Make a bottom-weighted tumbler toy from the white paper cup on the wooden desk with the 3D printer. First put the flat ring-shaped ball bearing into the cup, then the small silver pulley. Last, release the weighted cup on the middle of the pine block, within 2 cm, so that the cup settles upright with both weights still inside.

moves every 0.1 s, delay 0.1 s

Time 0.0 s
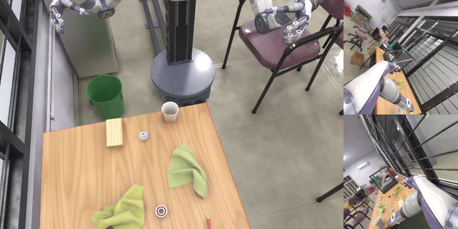C557 R414667463576525440443481420096t515488623i521606624m504606625r487607622l472604602e417724560 L585642426403510476477507597096t515512623i521394624m504394625r487393622l472396602e614708507

hold
B504500500
B515500500
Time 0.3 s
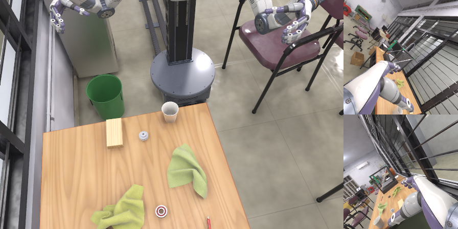C557 R414667463576524440443480420096t515488623i521606624m504606625r487607622l472604602e417724559 L585641426403510476477507597096t515512623i521394624m504394625r487393622l472396602e614708507

B530500500
B545500500
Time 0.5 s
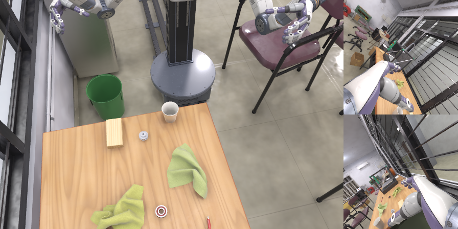C557 R415666461576524439443480420096t515488623i521606624m504606625r487607622l472604602e418724558 L586641424403510476477508597096t515512623i521394624m504394625r487393622l472396602e615708505

B555500500
B561500500
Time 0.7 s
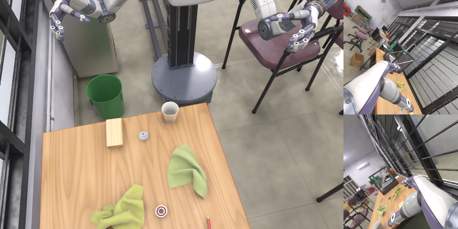C557 R417667447576524440443480420096t515488623i521606624m504606625r487607622l472604602e421724544 L589641410403510476477507597096t515512623i521394624m504394625r487393622l472396602e618708491

B562500500
B559500500
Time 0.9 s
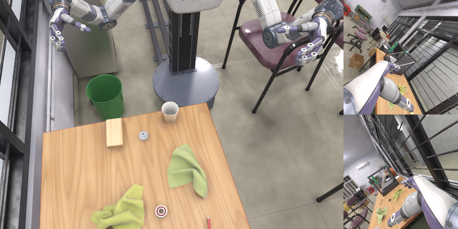C557 R420667434576525440443481420096t515488623i521606624m504606625r487607622l472604602e423724531 L591642397403510476477507597096t515512623i521394624m504394625r487393622l472396602e620708478

B551500500
B539500500
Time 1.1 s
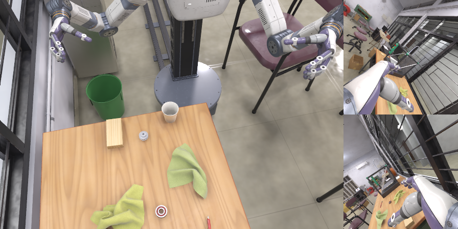C557 R422667425576525440443481420096t515488623i521606624m504606625r487607622l472604602e424724525 L593642387403510476477507597096t515512623i521394624m504394625r487393622l472396602e621708472

B524500500
B509500500
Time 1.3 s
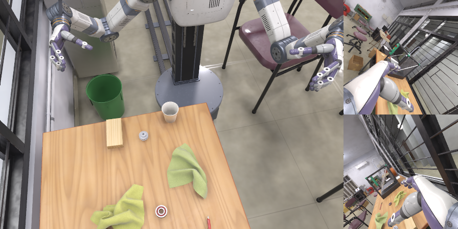C557 R424667417576525440443481420096t515488623i521606624m504606625r487607622l472604602e426724516 L595642380403510476477507597096t515512623i521394624m504394625r487393622l472396602e623708463

hold
hold
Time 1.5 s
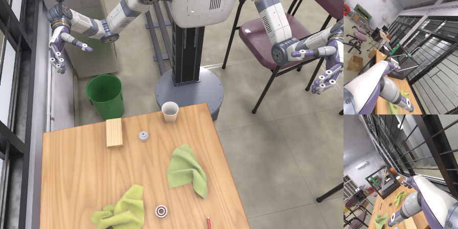C557 R424667416576525440443481420096t515488623i521606624m504606625r487607622l472604602e427724513 L595642379403510476477507597096t515512623i521394624m504394625r487393622l472396602e624708460

hold
hold
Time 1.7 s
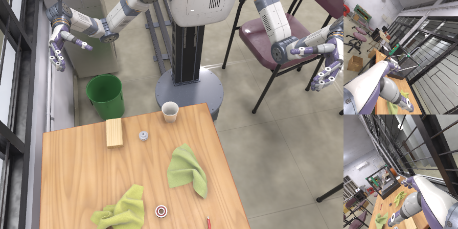C557 R424667418576524440443480420096t515488623i521606624m504606625r487607622l472604602e427724514 L595641380403510476477507597096t515512623i521394624m504394625r487393622l472396602e624708461

hold
hold
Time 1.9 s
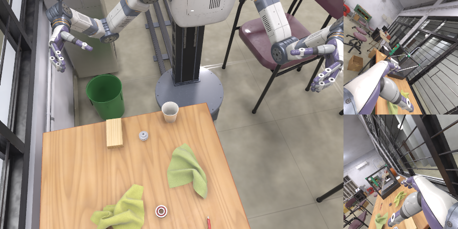C557 R424667417576525440443481420096t515488623i521606624m504606625r487607622l472604602e427724514 L595642380403510476477507597096t515512623i521394624m504394625r487393622l472396602e624708461

hold
Rm500498500
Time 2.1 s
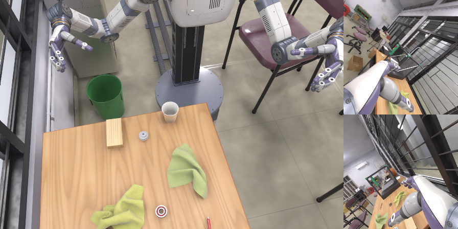C557 R424667417576525440443480420096t515488623i521606624m504606625r487607622l472604602e427724514 L595641380403510476477507597096t515512623i521394624m504394625r487393622l472396602e624708461

Ri498500500m500481499r500489501l500498501
Ri496500500m500456485r500458494l502476507
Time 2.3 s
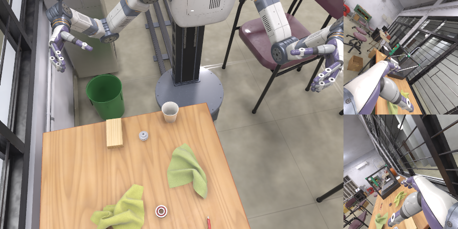C557 R424667417576525440443481420096t515488623i521606624m504605625r487606622l472604602e427724514 L595642380403510476477507597096t515512623i521394624m504394625r487393622l472396602e624708461

Ri495500500m502444462r502436467l506446496
Rm502458456r503448447l507438468
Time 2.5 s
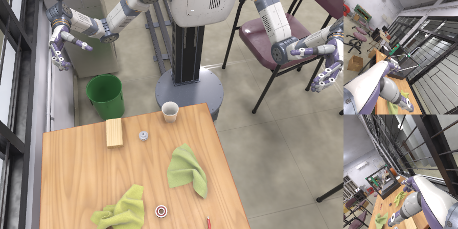C557 R424667417576525440443481420081t515488623i517606624m504562610r488564614l474578609e427724514 L595642380403510476477507597096t515512623i521394624m504394625r487393622l472396602e624708461

Ri498500500m502482468r502476456l504462454
Rl502488462
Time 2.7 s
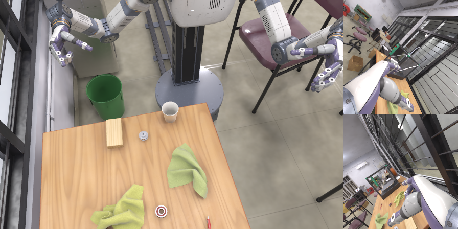C557 R424667417576525440443481420072t515488623i516604624m506545585r490540581l478541587e427724514 L595642380403510476477507597096t515512623i521394624m504394625r487393622l472396602e624708461

Rm500499494l500500484
Rt500501500i500499500m500500496r500501495l501500494
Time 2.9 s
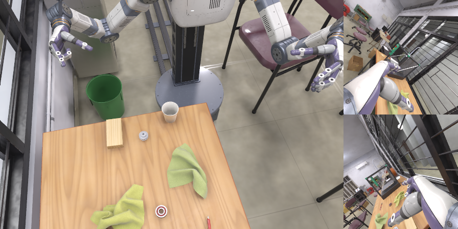C557 R424667417576525440443481420072t515488623i516605624m506544578r490540571l478539563e427724514 L595642380403510476477507597096t515512623i521394624m504394625r487393622l472396602e624708461

R504502494t500511501i500489501
R509506485t500514501i500488501m500500498
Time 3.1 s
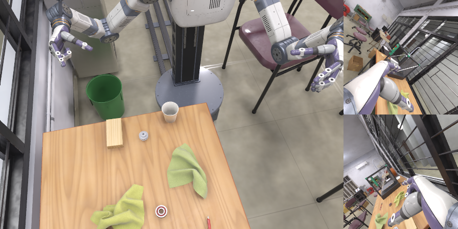C557 R424667417576525440443481420070t515489623i516604624m506544575r490540568l479539560e427724514 L595642380403510476477507597096t515512623i521394624m504394625r487393622l472396602e624708461

R516511475t500515501i500485501
R520514467t500513500i500487500
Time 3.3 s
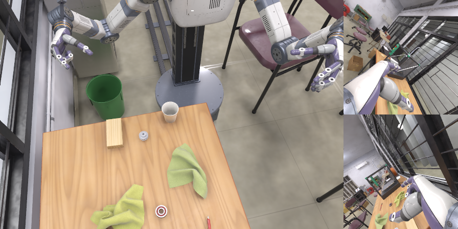C557 R426668413576525440443481420054t515499624i516594625m506544575r490540566l479539559e427724513 L595641380403510476477507597096t515512623i521394624m504394625r487393622l472396602e624708461

R525517461t500506501i500493501
R527519458t500517499i500483499m500500498r500500497l500501498
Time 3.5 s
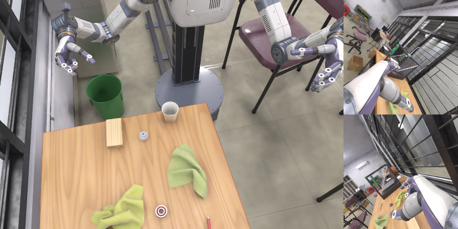C557 R432672404576525440443480420041t515508625i516585625m506544574r490540566l479539559e427725508 L595642380403510476477507597096t515512623i521394624m504394625r487393622l472396602e624708461

R528520456501501501500t500506500i500494500m501500500r500500499l500501500
R528520455502501502500t501516498i501484498m500500498r500500498l500501499
